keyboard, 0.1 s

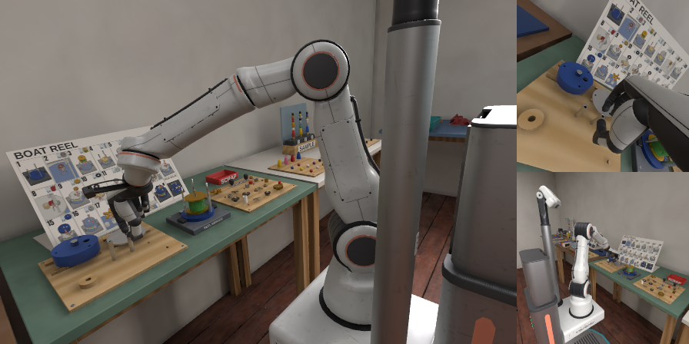R -390 380 694, -5 100 5, -69 -7 72, 9, tips 24 45 155, 25 89 156, 9 62 105, -14 57 94, -30 56 84. Base. Camera 426, -2 30 95, 100 8 0

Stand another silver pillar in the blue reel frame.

> f1
